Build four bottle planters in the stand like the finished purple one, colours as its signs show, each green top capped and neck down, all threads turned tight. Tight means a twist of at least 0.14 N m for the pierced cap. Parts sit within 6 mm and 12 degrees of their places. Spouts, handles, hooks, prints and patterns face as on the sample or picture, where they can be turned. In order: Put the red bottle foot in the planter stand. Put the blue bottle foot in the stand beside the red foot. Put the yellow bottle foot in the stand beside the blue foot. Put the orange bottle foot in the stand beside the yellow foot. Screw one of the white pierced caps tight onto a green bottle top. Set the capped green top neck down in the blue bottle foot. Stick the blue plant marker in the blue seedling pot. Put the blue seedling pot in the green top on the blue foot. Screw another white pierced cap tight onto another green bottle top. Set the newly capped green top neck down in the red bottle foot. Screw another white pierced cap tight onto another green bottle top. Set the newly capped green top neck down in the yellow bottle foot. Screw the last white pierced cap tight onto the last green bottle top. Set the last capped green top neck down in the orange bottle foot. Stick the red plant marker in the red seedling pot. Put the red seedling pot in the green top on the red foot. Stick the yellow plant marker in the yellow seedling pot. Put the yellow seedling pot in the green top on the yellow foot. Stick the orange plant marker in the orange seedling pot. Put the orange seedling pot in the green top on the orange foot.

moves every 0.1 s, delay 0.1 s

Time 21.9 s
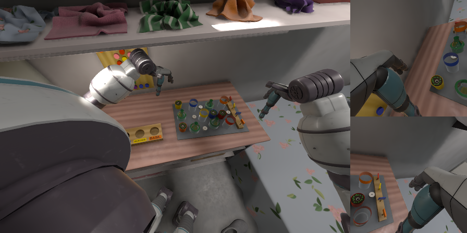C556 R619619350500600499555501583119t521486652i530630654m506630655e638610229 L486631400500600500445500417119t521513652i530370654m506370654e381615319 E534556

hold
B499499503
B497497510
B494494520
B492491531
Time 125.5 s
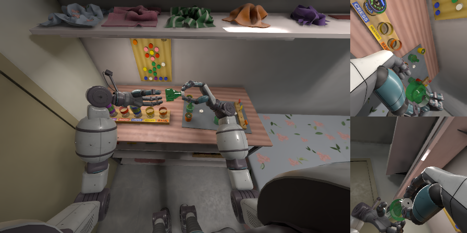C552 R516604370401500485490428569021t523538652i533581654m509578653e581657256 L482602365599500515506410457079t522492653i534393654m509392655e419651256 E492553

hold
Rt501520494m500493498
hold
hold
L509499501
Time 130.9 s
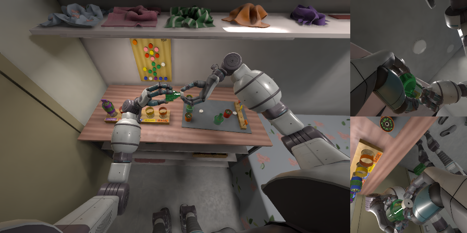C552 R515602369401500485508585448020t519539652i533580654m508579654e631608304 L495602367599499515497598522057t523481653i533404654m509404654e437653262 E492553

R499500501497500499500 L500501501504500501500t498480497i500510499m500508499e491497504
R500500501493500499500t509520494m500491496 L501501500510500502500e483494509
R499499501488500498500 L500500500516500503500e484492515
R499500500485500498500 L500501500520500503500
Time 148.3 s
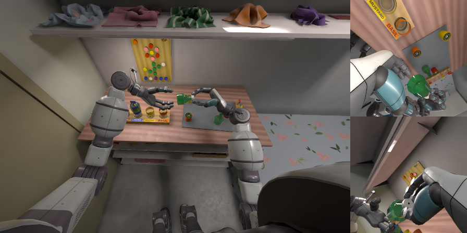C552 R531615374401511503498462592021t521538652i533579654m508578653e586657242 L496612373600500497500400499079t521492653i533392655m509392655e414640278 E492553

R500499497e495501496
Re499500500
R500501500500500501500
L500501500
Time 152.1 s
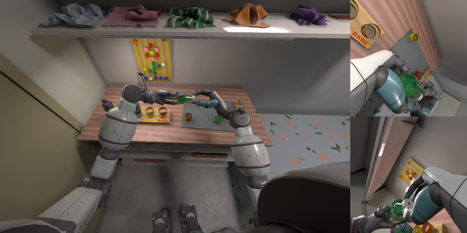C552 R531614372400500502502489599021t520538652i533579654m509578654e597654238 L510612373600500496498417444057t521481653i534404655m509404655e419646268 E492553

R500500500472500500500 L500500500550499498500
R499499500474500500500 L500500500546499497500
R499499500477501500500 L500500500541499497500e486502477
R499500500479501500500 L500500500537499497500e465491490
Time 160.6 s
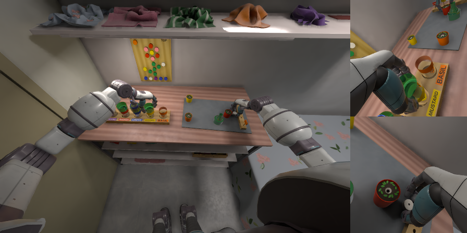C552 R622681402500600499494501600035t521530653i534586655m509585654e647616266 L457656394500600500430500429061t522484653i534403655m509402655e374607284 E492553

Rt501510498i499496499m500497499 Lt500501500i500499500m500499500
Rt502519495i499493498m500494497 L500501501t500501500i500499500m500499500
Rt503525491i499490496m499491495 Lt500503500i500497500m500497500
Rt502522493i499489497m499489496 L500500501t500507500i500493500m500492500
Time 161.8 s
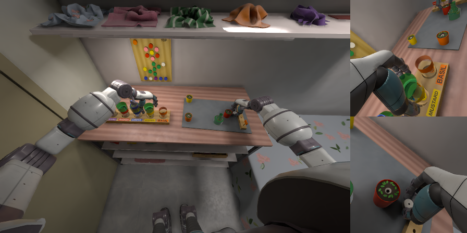C552 R622681402500600499494501600021t521538653i533578655m509579654e647615265 L457657394500600500430500429080t522492653i534392655m509392654e374607284 E492553

R493463497500493500500 L500497500
R480461490500479500500 L500493500
R466464483500465500500 L500486499500499499500
R457471479499457501500e515474508 L501475495501495494500
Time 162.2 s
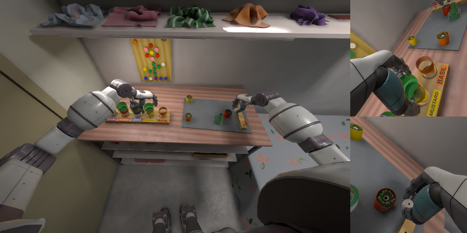C552 R619667400501600500481501598021t521538653i533578655m509579654e653608266 L457655394500600500430500429080t522492653i534392655m509392654e374607284 E492553

R454477478499454501500e506485514 L503468490502488488500
R453481478499453501500e498494519 L504468483502479479500
R454480479499454501500 L507470476501472471500
R458483481499458502500t501521493i499490496m500490496 L507474472498469465500
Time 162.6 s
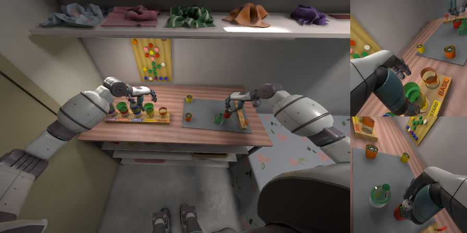C552 R601657391502600500427501569021t521537653i533578655m509579654e657600269 L459643391516599504443512419080t522492653i534392655m509392654e369608276 E492553

R465490483498464501500 L509478472494469463500
R476501488498475501500 L510479473491471462500
R486509494499486501500 L511479474488474462500
R494511497499494501500 L511480473485477462500
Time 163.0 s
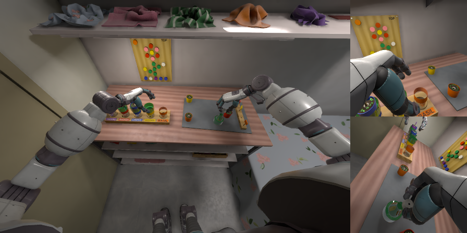C552 R587652385501600500403501525021t521537653i534578654m509579654e653602279 L464632380558580513492522403080t522492653i534392655m509392654e368620254 E492553

Rt503522493i498490497 L511480473482479461500
L512480473480482460500
L512482474478486460500
L512484477479490464500
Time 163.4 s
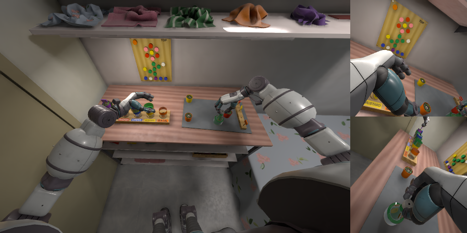C552 R585655384500600500402500520021t521537653i534578654m509579654e651603279 L470621370588543520526493404080t522492653i534392655m509392654e379635236 E492553

L510486481482494469500
L509489485486497476500
L506493489490499482500
L503496494494500490500
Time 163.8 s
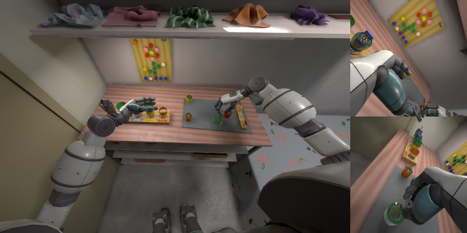C552 R585655384500600500402500520021t521537653i534578654m509579654e651603279 L474614362597507524524457413080t522492653i534392655m509392654e390643226 E492553

hold
hold
hold
hold
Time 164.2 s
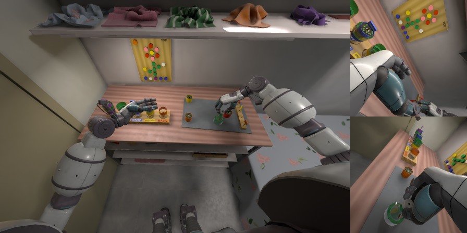C552 R585655384500600500402500520021t521537653i534578654m509579654e651603279 L475612360597499523520450416080t522492653i534392655m509392654e391644224 E492553

hold
R501500500
hold
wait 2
R500506499
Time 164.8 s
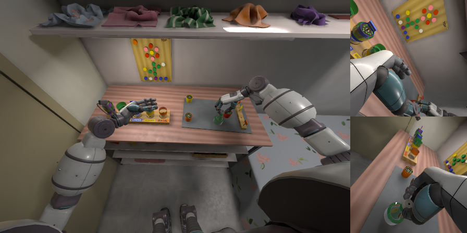C552 R585655384500600500402500520021t521537653i534578654m509579654e651603279 L475612360597500523520450416080t522492653i534392655m509392654e391644224 E492553

R500512499
R500515499
R501513500
R501511500
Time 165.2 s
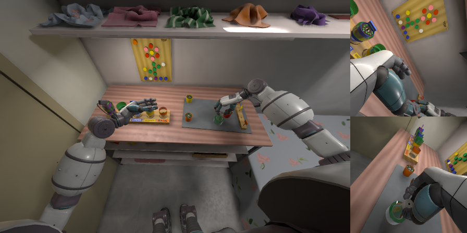C552 R585659384500600499402500520021t521537653i534578654m509579654e650605279 L475612360597500523520450416080t522492653i534392655m509392654e391644224 E492553

R500509500500501500500
R500505500500508500500
R500503499500516499500
R500503499500525499500
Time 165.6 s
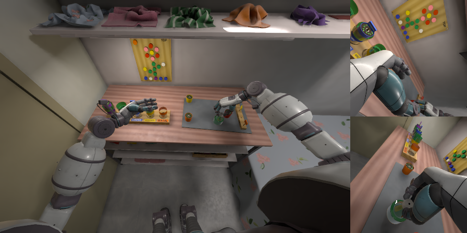C552 R585662384500600499404500527021t521538653i534578654m509579654e650606278 L475612360597500523520450416080t522492653i534392655m509392654e391644224 E492553

R500503499500532500500e509501474
R499503499500538501500e494525467
R499503499500542500500e479543464
R499503499500546500500e474544467
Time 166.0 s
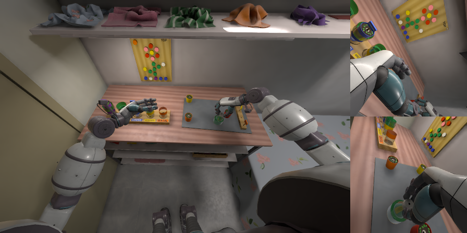C552 R585662384500600499426501567020t520538653i534578654m509579654e652608268 L475612360597500523520450416080t522492653i534392655m509392654e391644224 E492553

R500503500501547499500t505522494m499488496
R500503500501548499500e465542482
R499503500500550499500
R499503500500552499500
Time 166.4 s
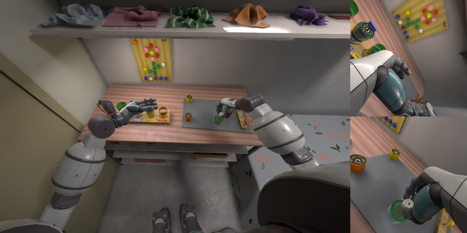C552 R585662384499600499483501599020t521538653i534578654m509579654e641625258 L475612360597500523520450416080t522492653i534392655m509392654e391644224 E492553

R499503501500552498500
R499503500500549498500
R499502500500544498500
R499503501500537498500
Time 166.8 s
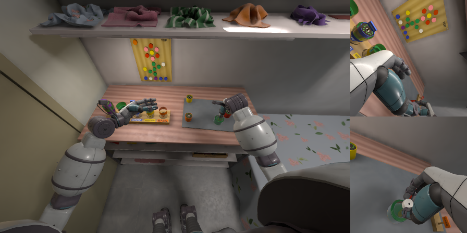C552 R585662384499600499551501586020t522538653i534578654m509579654e618642260 L475612360597500523520450416080t522492653i534392655m509392654e392644224 E492553

R499503501499529499500
R499502500499520499500t503521493m500490496
hold
hold
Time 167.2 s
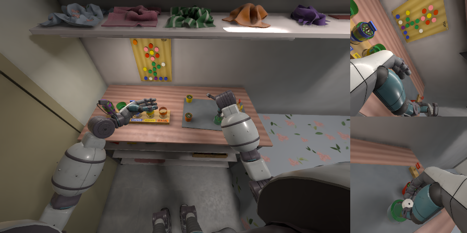C552 R585662384499600499578501563020t522538653i534578654m509579654e602649266 L475612360597500523520450416080t522492653i534392655m509392654e391644224 E492553

hold
R498495500500498502500 L505497507496502500500
R495487500500495505500 L510495514491504499500
R488478501501488511500 L516491523486506498500
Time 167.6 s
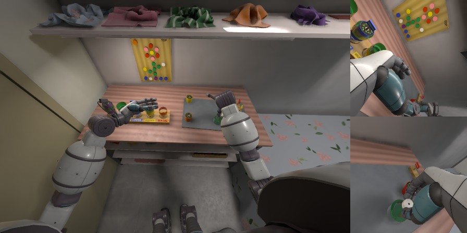C552 R584660384498600499577502564021t522537653i534578654m509579654e601649267 L476611362598500522519447417080t522492653i534392655m509392654e391644226 E492553

R481474501503480517500e508497495 L520490528482508498500
R474469500506473525500t502522493i498489497 L525487534478509498500
R470464500510468530500 L527486537476510498500
R467463500514466532500 L526487535477510499500
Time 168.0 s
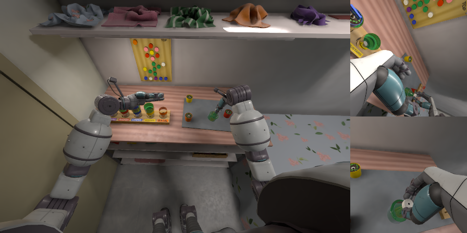C552 R574649384472596500552515584021t522538653i534578654m509579654e604648266 L485607373599500510507426433080t522492653i534392655m509392654e392641250 E492553

R466462500518468532500 L522489531480509499500
R465462500522470533500 L516491523484507500500
R464463499525472534500e473513488 L512494516489505500500
R464463499528476534500t501521494m499490496e461515492 L506496508494502500500
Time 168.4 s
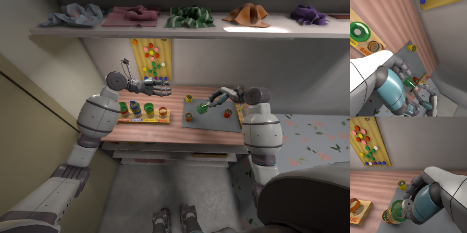C552 R558633384434575501504503600021t522538653i534578654m509579654e602650260 L493603384600500498499411455080t522492653i534392655m509392654e398633276 E492553

R463463500531479533500e450516498 L502499503
R462464500533483533500e455513500
R462466500534486532500e454510505 L499500500
R466470500531490530500e461507506
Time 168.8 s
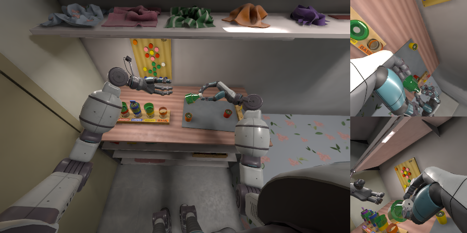C552 R542616384407538502485457589021t522537653i534578654m509579654e586655259 L494602386600499497498409458080t522492653i534392655m509392654e400631281 E492553

R470473501528494526500e470504508
R477481501522497520500e480502507
R483487501516499515500t501520494i498490497e484501507
R490493500509499509500e490500504
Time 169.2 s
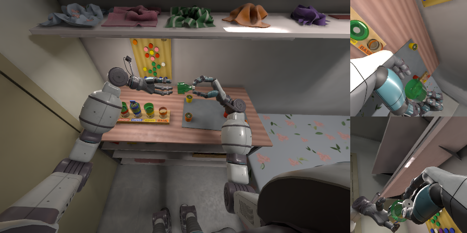C552 R531605384400506503498426567021t522537653i534578654m509579654e574657262 L494602385600500497498409458080t522492653i534392655m509392654e399631280 E492553

R496497500e496500502
Rm500491496
hold
hold
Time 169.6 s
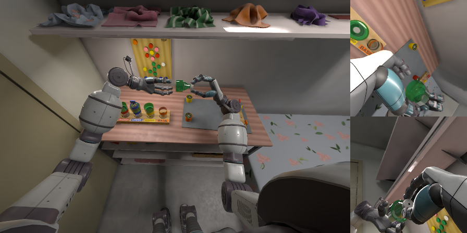C552 R529604384400500502501422563021t521537653i533578654m509579654e571657263 L494602386600500497498409458080t522492653i534392655m509392654e399631280 E492553

hold
L509500501
L518500501
L527500501
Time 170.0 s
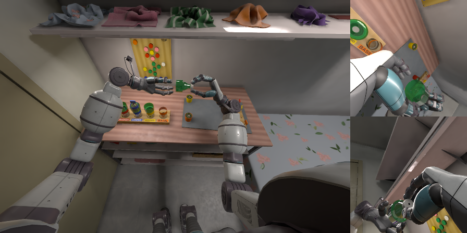C552 R529603384400500502501422563021t521537653i533578654m509579654e572657263 L497602386600499497498409458080t522492653i534392655m509392654e400631281 E492553

L528501501
L525500500
L517500500
L509500499
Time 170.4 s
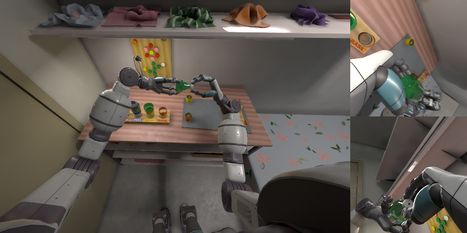C552 R529604384400500502501422563021t521537653i533578654m509579654e571657263 L507602386600500497498410457080t522492653i534392655m509392654e406632284 E492553

hold
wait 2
Lt500496500i500503500m500503500
Lt500492500i500506500m500507500
Lt500489500i500510500m500510500
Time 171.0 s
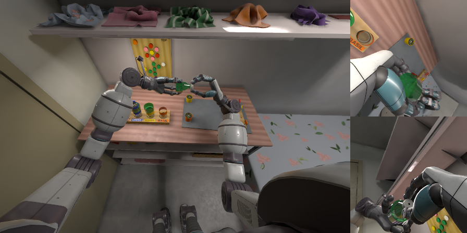C552 R529603384400500502501422563021t521537653i533578654m509579654e571657263 L508602386600499497498409458079t522492653i534392655m509393654e407633285 E492553

Lt500489500i500511500m500511500
Lt500490500i500511500m500511500
Lt500499500i499501500m500501500
Lt500491499i499503499m500502499
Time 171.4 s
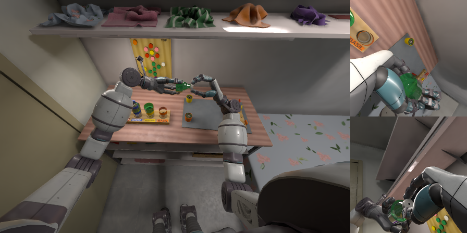C552 R529603384400500502501422563021t521537653i533578654m509579654e571657263 L508602386600500497498409458061t522484654i534402655m509403655e407633285 E492553

Lt501482498i499506499m500505498
R500500500497500500500e508499497 L501500500505500500500t501480497i499508499m500508498
R500500500493500500500e523498492 L500500500513500500500t501479497i499511499m500511498
R500500500488500500500e532497488 L500500499522500500500i499512499
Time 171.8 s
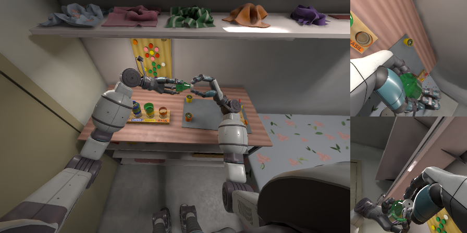C552 R529604384400500502501424565021t520538653i533578654m509579654e572657263 L508602386600500497499412453058t522481653i534402655m509402654e407633284 E492553

R500500499483500501500 L501500499530500499500m500511498
R500499499479500501500 L501500499537500498500
R500500499475501501500t504520494m499490496 L500500499544500498500
R500500500475501500500 L500500499545499498500
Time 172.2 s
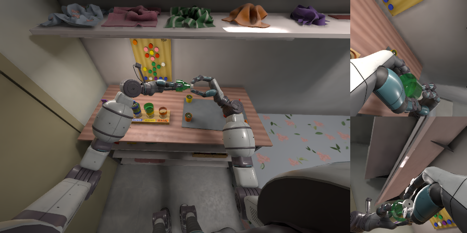C552 R529603384400500502501443582021t520538653i533578654m509579654e585656258 L508602386600500496497440420057t522481653i534404655m509404654e407638275 E492553

R500500500478501500500 L501500500539499498500e494508477
R500499501482500500500 L501500500533500498500e481496489
R499500501483500501500 L500500500530500498500e486497493
R499501501484500501500 L499501500529499498500e501504492
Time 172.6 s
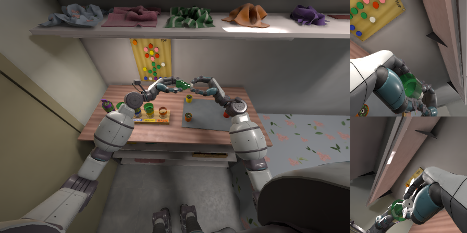C552 R529603385400500502502470595021t521537653i533578654m508579654e601651255 L508602386600501497497490401057t522481653i534404655m509404654e405642266 E492553

R500501500485501500500 L500501500527500498500
R501498500485501500500e537480504 L501499499527500498500
R501500500485500500500 L502500499527500498500
R501501500484500500500 L501501500529500498500
